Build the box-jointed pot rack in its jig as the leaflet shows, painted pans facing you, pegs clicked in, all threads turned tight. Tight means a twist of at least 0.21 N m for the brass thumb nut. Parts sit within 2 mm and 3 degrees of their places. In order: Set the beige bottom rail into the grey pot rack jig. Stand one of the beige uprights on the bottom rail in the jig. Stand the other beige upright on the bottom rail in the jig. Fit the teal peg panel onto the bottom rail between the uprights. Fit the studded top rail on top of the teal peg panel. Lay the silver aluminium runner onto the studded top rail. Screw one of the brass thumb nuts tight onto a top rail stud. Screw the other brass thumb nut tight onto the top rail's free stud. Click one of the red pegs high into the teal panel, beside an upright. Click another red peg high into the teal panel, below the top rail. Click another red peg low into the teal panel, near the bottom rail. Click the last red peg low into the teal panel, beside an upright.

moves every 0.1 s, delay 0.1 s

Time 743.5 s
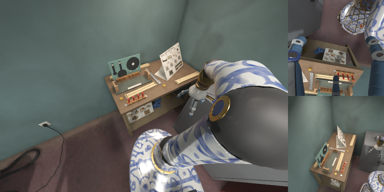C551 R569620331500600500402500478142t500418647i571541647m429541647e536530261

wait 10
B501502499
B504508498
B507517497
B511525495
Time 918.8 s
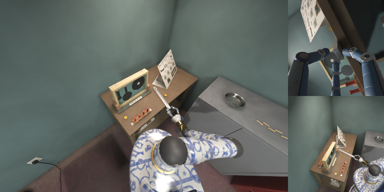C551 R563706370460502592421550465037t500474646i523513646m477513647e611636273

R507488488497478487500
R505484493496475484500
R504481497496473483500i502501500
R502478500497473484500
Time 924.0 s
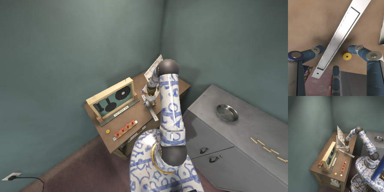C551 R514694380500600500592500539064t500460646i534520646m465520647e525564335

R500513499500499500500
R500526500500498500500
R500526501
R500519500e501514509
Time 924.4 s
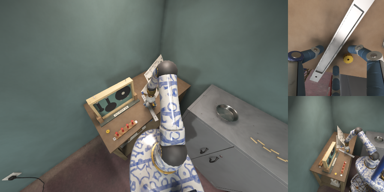C551 R514698380500600500592500540064t500460646i534520646m465520647e524568338

R500510499e502507504
Re501502501
hold
Rt500502500i498499500m503499500
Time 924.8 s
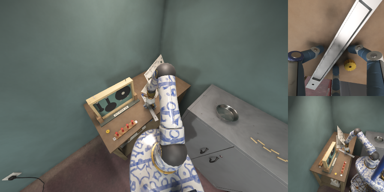C551 R514705380500600500591500541064t500460646i534520646m465520647e525571340

Rt500505500i496498500m505498500
hold
Ri497498499m504498499
Rt500506499i492495498m508495498
Rt500510497i487492496m513492496
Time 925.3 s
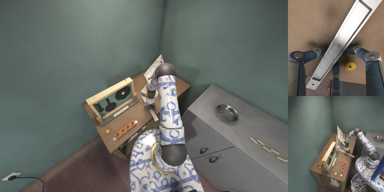C551 R514705380500600500591500541055t500464646i531518646m469518647e525571340

R500500500t500507498i491495498m508495498
Rt500508498i492495498m508495498
R500500500500500501500t500509497i495494498m505495498
R500501500500500502500t500512497i494492498m507493498
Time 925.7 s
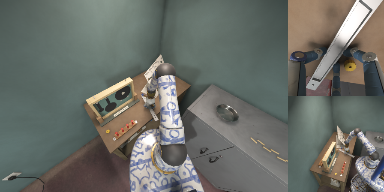C551 R514705380500600500591500541041t500468646i522515644m477515644e525571340

R500501500499500502500t500513497m505492498
R500501500499500502500i495492498
R501501500499500502500
R501501500499500502500
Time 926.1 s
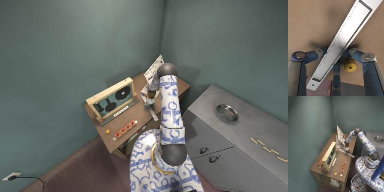C551 R514705380497600500591503541038t500468646i520514644m480514644e527572341

Rt500512496i493494497m506494497
R500502500499500501500
R501502500499500502500
hold
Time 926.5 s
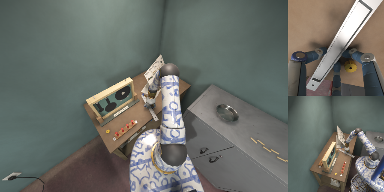C551 R514706380495600498591505540036t500468646i518514644m481514644e530573341

hold
hold
R500495500
R500487500
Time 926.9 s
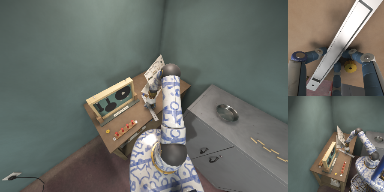C551 R514706380494600498591507540035t500468646i517514644m482514644e531573341

R500480500
R500477500
R500485500
R500494500
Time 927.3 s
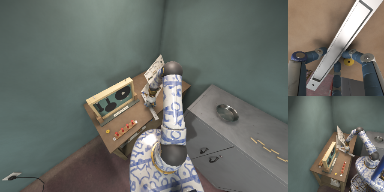C551 R514698380494600498591507540035t500468646i517514644m482514644e531567338

hold
hold
hold
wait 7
R502485496501493501500
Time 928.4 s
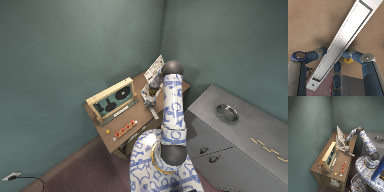C551 R514697380494600498591507540035t500468646i517514644m482514644e531567337

R504469493502486502500
R505457490502482502500
R504452490501479502500
R500451489501477502500e517472471
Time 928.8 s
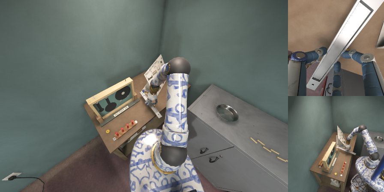C551 R515686378492600499583507556035t500468646i517515644m482514644e535558330

R494451489501475502500e513475471
R485453489501473502500
R476457489500471501500
R469462489499471500500
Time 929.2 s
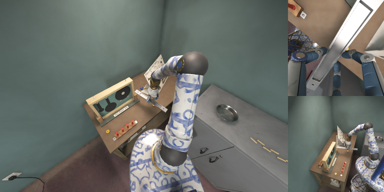C551 R513665373490599498556507583035t500468646i517514644m482514644e540547317

R463466490499471499500i497493498
R459470492499472499500
R457473493499474499500
R455475495499475499500
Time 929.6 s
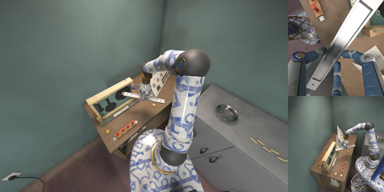C551 R497649368493600494515507599035t500468646i517514644m483514644e535542312

R454476496499476499500
R454478497499477499500e485508512
R454480499500479499500e483511514
R453481501500480499500
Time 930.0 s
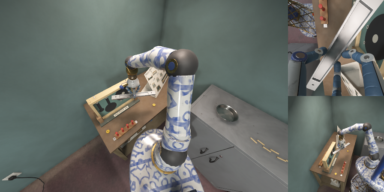C551 R480640366497600492482508598035t500468646i517514644m483514644e528544315

R453481501500481499500
R453482502500481499500
R454483502500482499500
R460485501500485499500
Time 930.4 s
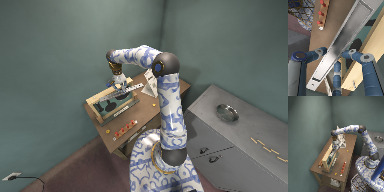C551 R459631367502600491453509588035t500468646i517514644m483514644e517550321

R469488501501488500500
R483493500501493500500
R496498500500498500500
hold
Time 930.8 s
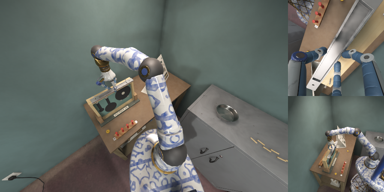C551 R443626367506600492435510575035t500468646i517514644m483514644e506557325

R501499500
R499499501
R494500507
R489501513
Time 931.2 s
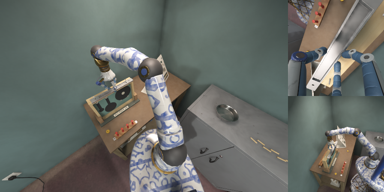C551 R442626367505600492435509575035t500468646i517514644m483514644e506557325

R486502515
R486502515501500501500
R487501515
R488501513
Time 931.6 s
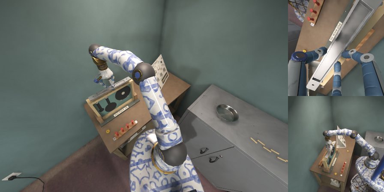C551 R437627374505600492435509575035t500468646i517514644m483514644e499564328

R492506508
R498509503
R501505500
hold
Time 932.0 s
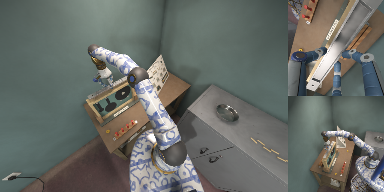C551 R433630377505600493435509575035t500468646i517514644m483514643e494570330

hold
hold
R500498500
R500496500
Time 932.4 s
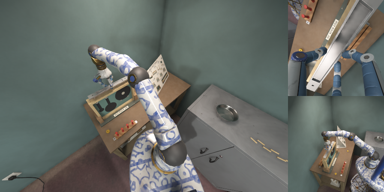C551 R433630377505600493435508575035t500468646i517514644m483514643e494570330

hold
R500498499
R500501499
R500503499
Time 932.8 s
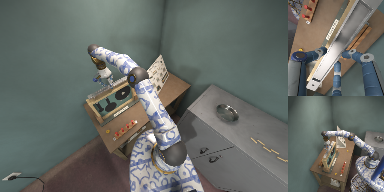C551 R433629377505600493435508575035t500468646i517514644m483514643e494570330

R500503500
R500503500
R500503500
R500503500
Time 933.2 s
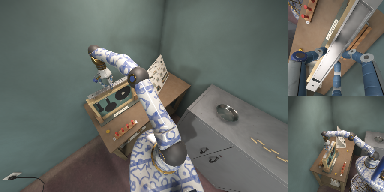C551 R433630377505600493435508575034t500468646i517514644m483514643e494570330

hold
hold
R500499500
R500497500
R502497501499500500500
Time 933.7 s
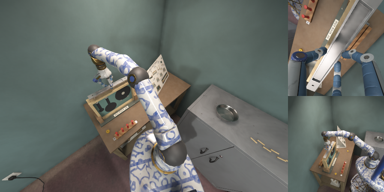C551 R433629377505600493435508575034t500468646i517514644m483514643e494570330

R504498503
R503500503
R501503501
R500503499
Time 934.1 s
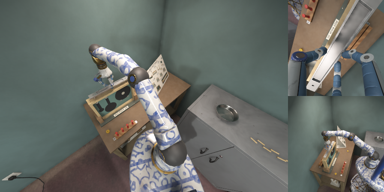C551 R434630378505600492435509575034t500468646i517514644m483514643e494571330

R500503499
hold
R500503500
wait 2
R500500500
R499497500
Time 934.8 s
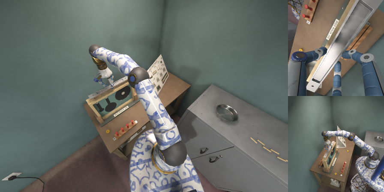C551 R434630378505600492435509575034t500468646i516514643m484514643e494571330

R498497500
R498498500499501500500
R499501500
R499503500500500500500
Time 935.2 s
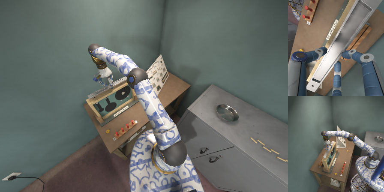C551 R434629378505600491435510576034t500468646i517514644m484514643e493571330

R500503500
R501502500
hold
hold
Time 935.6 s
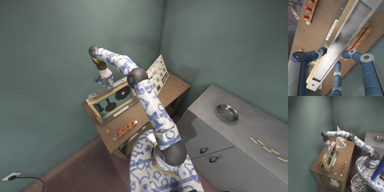C551 R433631378505600491435510576034t500468646i517514644m484514643e493572330

hold
R503492496
R507486492
R513488485501500500500e521478495
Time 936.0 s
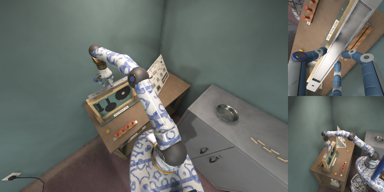C551 R434629377505600491435510576034t500468646i517514644m484514643e494570330

R517495481
R518497480501500499500
R516497482
R509498489
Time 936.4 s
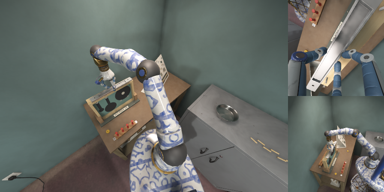C551 R441627369505600494435508576034t500468646i517514644m484514643e504560326

R504499497
hold
hold
R494500506
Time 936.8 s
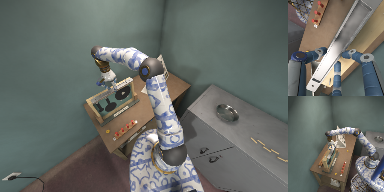C551 R443627367505600493435509576034t500468646i517514644m484514643e507556325

R488501513
R485502517499500500500
R485501516
R486501515
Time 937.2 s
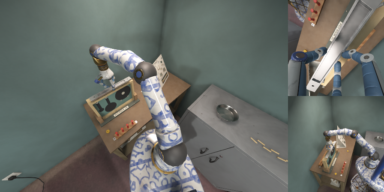C551 R439627372506600492435510576034t500468646i517514644m484514643e501563328

R488502514
R493506508500500501500
R498508502
R501505500
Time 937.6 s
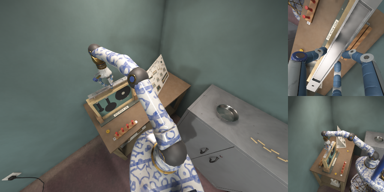C551 R434630378505600492435510576034t500468646i517514644m484514643e493571330

hold
hold
hold
R500504500
R500508500
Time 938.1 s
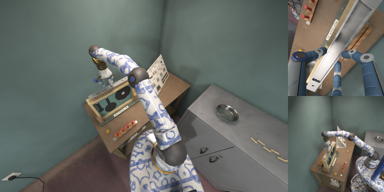C551 R434631378505600492435509576034t500468646i517514644m484514643e494571331

R500510500
R501510499t500511497i497494498m503495498
R501506500t500506498i502497500m498497500
Rt500498500i511503502m489503503
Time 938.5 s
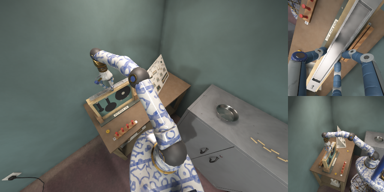C551 R434635378505600492435509576034t500468646i516514644m484514643e494572331

R500501500499500500500t500492500i518506503m482507503
Rt500491500i519507503m481507503
Ri517506502m481506503
Ri513505501m483505502
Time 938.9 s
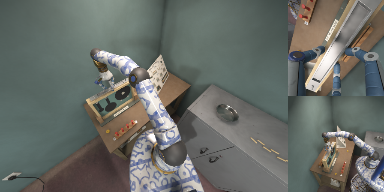C551 R433635378504600492435509576053t500461646i528518645m474518645e494572332

Rt500500501i510504501m484505502
Rt500501500i507503501m486506502
Rm487506502
Ri502501501m489506503
